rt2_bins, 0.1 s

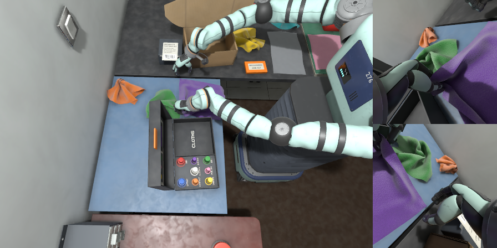R 639 -235 59, -14 -2 -99, 97 17 -14, 39, tips 13 13 104, 18 65 105, 3 65 105. L 650 -35 29, 0 0 -100, -98 18 0, 0, tips 13 -34 105, 18 -41 105, 5 -38 105. Base. Camera 647 379 870, -2 -39 -92, -100 1 2

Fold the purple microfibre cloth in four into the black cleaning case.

0 128 129 126 128 126 126 142 128 131 128 128 125 128 128 127 128 128 128 128 128 128 128 255 128 128 128 128 128 128 128 128 128 128 128 128
